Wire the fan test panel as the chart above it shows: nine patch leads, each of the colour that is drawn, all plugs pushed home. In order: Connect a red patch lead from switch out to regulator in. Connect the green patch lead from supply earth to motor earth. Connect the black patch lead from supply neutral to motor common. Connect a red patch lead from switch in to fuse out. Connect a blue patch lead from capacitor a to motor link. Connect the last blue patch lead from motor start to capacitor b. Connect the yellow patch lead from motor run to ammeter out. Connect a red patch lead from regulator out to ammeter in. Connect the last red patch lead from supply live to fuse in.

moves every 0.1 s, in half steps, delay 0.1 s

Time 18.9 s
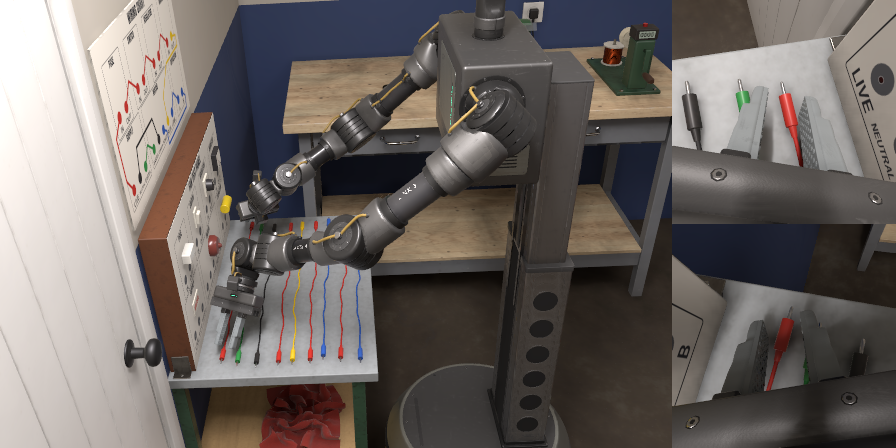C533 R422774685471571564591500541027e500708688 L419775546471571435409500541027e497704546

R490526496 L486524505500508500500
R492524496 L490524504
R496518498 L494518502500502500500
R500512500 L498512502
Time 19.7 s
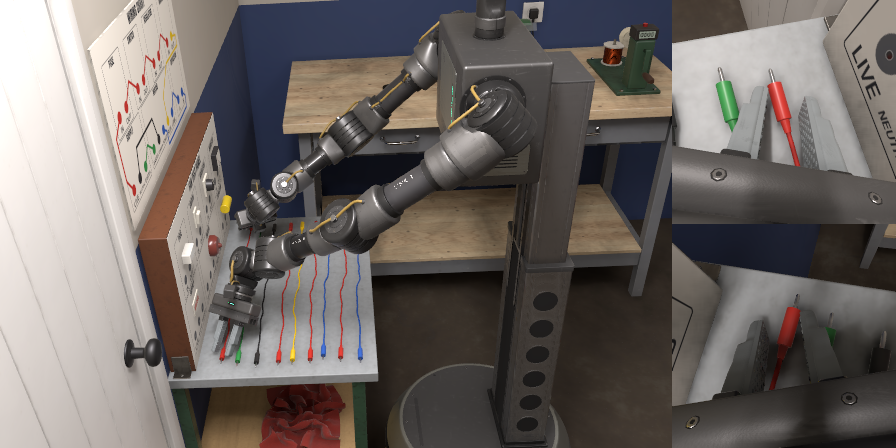C533 R420781685471571565591500541027e498706679 L417781547469571437411500545027e495702557

hold
R500504498498500500473 L500504500500500500474
hold
hold
hold
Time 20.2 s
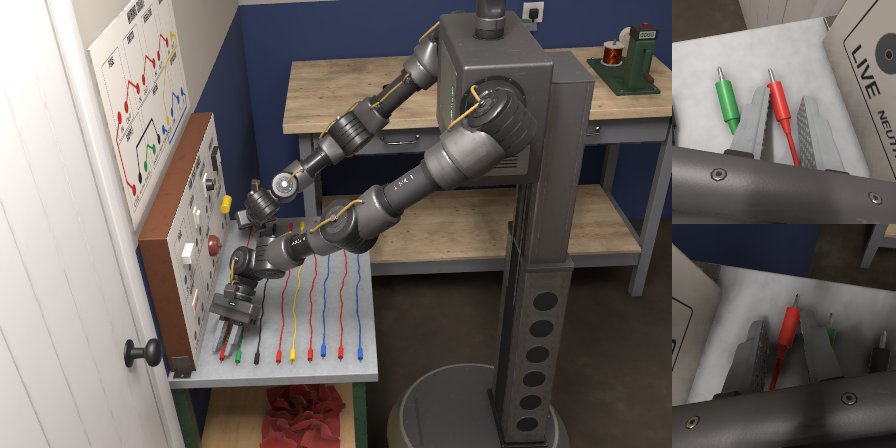C533 R420781685471571565591500541021e498706679 L417781548468570437411500545017e495702557

hold
hold
hold
hold
R502484494498494502500 L510482504498502498500
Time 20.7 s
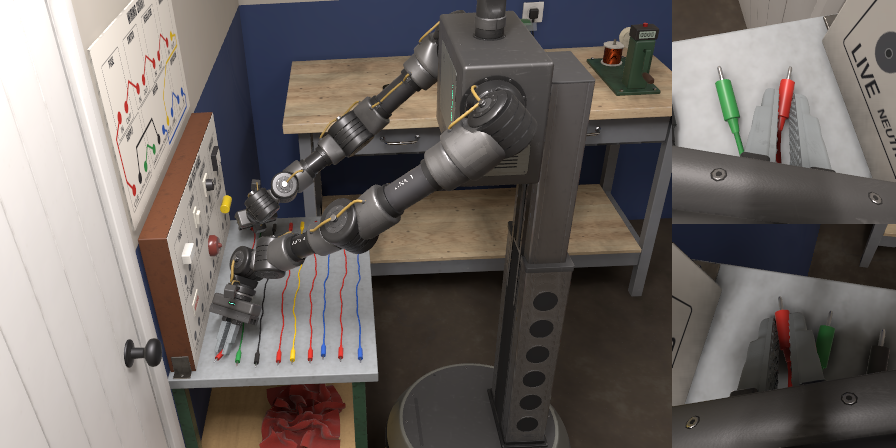C533 R420781684471571564591500541011e498706679 L417781548468570437411500545011e495702557

R509462484498488506500 L521458513496506496500
R517440475495480512500 L529430525494512498500
R524428463491474516500 L534414540496520500500
R526430457489472516500 L532406552498528504500
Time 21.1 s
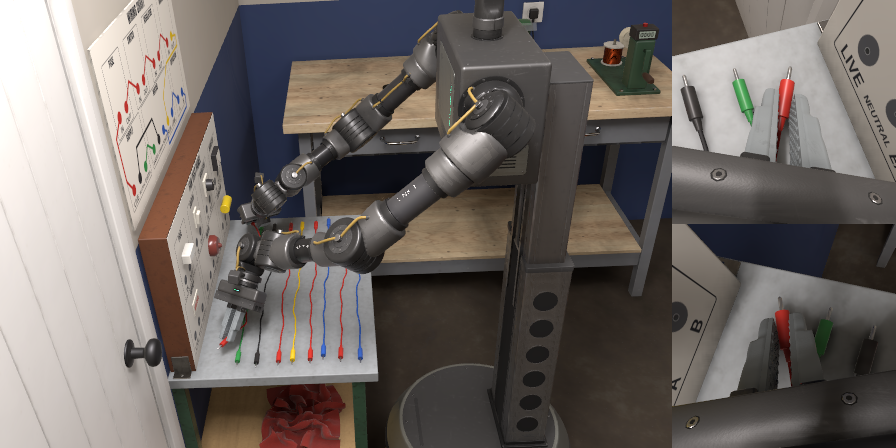C533 R422772680460571558586507551011e501709691 L421771552465569437414503551011e498705544

R520438455489472516500 L523408559502532506500
R516444451487470515500 L515416561506534508500
R514448449487470515500 L511428557510534510500
R514450447485468513500 L514436555513534513500
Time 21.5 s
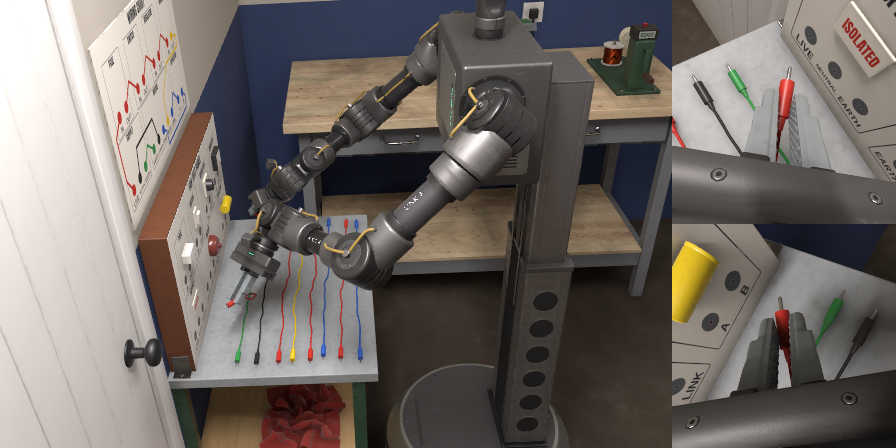C533 R426759670441569542572521566011e506708706 L426753564448569449428497569010e501707532

R514450447485468513500 L516442551517532513500
R514450447483470513500 L514448547519530513500
R512452447483470511500e511494531 L512454545521530513500
R510452448484470509500e517502525 L512460543523528513500
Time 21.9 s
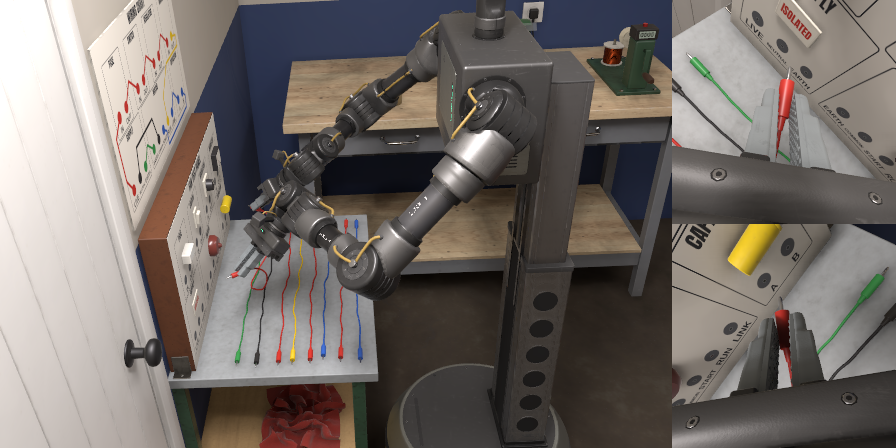C533 R429749659428566519553535577011e507705714 L429741575432568472447481583010e504707524

R510452448484470509500e521506521 L512464541526528511500
R512450447482468509500 L512464541526528511500
R510450446482468509500 L512466539528526511500e531514471
R508452446480470507500 L510470537528526509500e541526484
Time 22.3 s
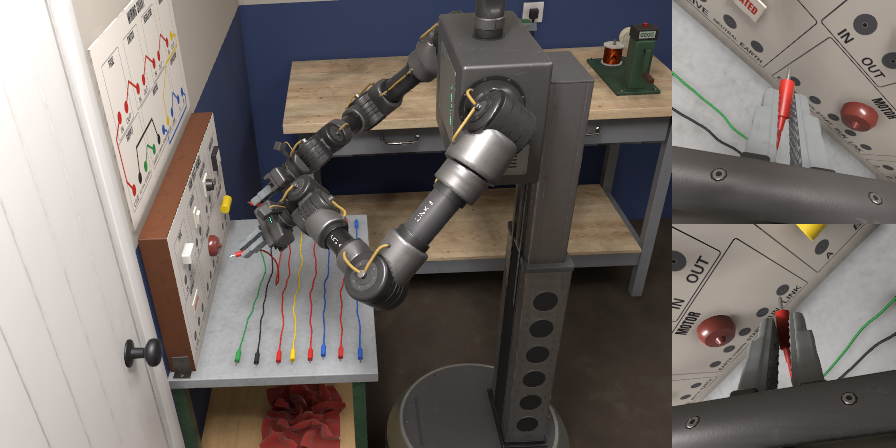C533 R432738647422562494532548582011e511707718 L431733584424565499467462586010e508708517

R506454446480470505500 L508474538528526507500e540532494
R502456446480470505500 L500472538528526505500e530524501
R494460446482470503500 L496478538528528503500e522520505
R482472451484474501500 L486484535526526503500
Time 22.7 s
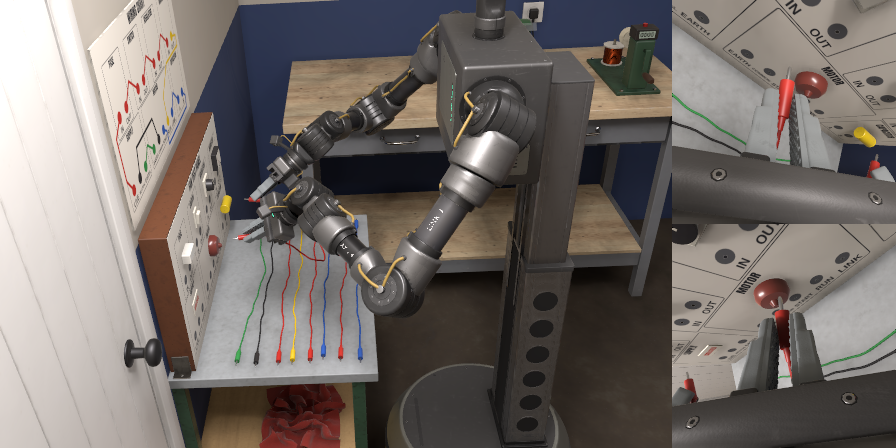C533 R432729636424556468512561579011e514710718 L432727592423558526485444581010e515714516

R470488459486480501500 L476496533520522501500
R449504468490486502500 L457506528514516501500
R435514475494490502500 L441516523508512500500
R437516483496494500500 L435516517504508500500
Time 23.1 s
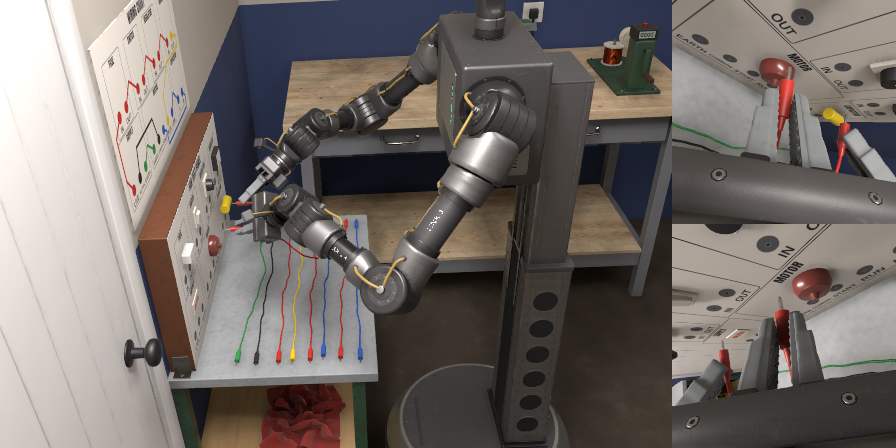C533 R424727628428552454501567574010e510708714 L426727598428553544497433574010e514714517

R444510491 L440510509502506500500
R460504496 L458504504
R474498499 L476500501
R486498499500500500500 L486498499
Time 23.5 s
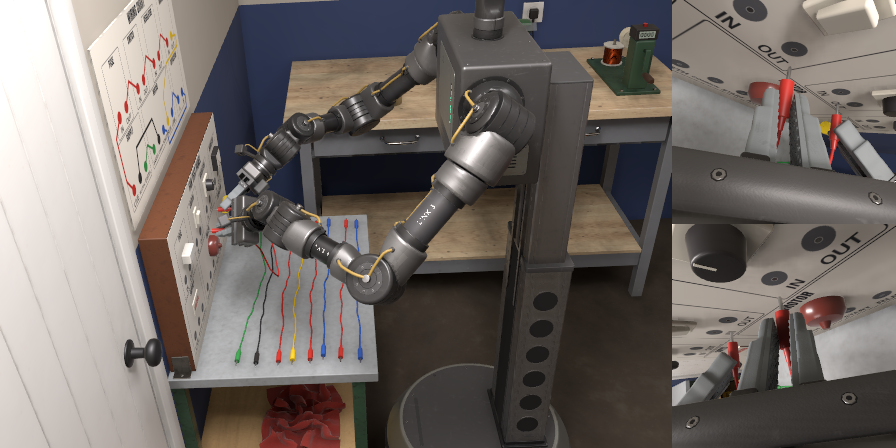C533 R414729626430552452500568573010e504705709 L415729600430552548500432574010e508710522

R492498502 L490498500
R496500502
hold
hold
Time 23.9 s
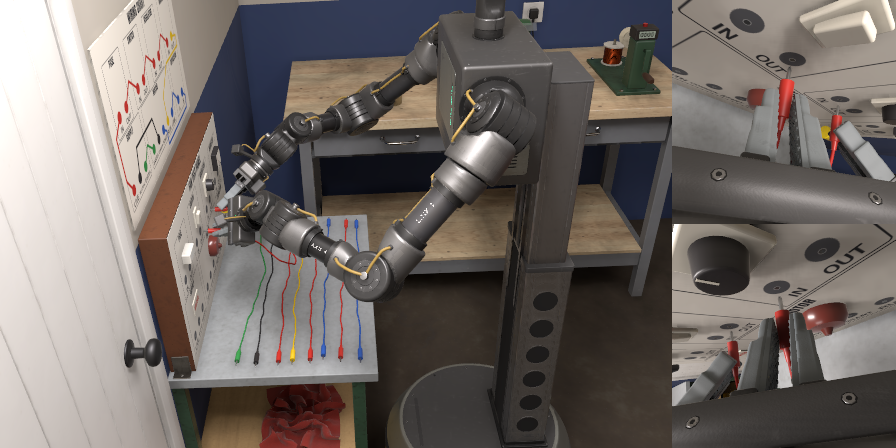C533 R412729626430552452500568573010e503705708 L413729600430553548500432574010e506709522

hold
hold
R500500500
hold
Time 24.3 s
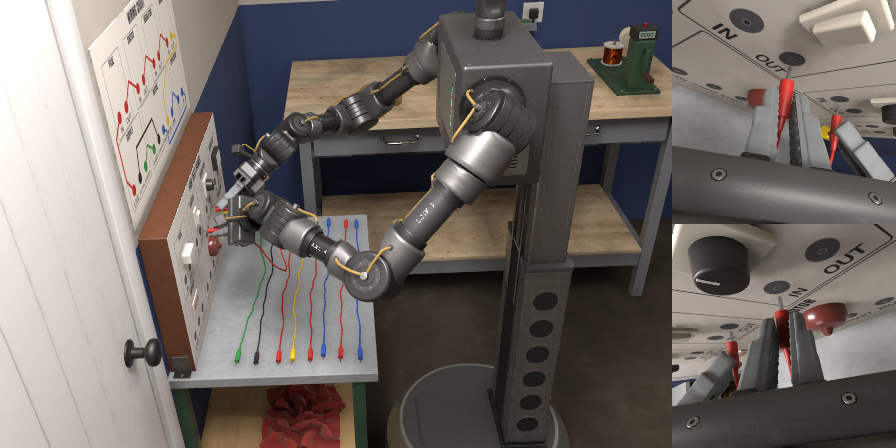C533 R412729626430552452500568573010e503705708 L413729600429552548500432574010e506710523

hold
R496498500 L498500500
R490498500 L494498500
R486498501 L490498500
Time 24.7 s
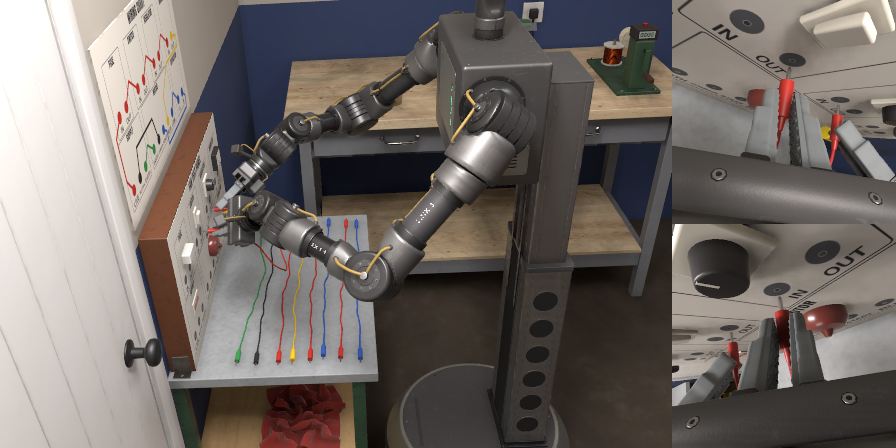C533 R411729626430552452500568573010e503704708 L413729600429553548500432574010e506709523

R486498501 L486498499
R486498499 L484500499
R484500501 L484500499
R478498501 L480500499
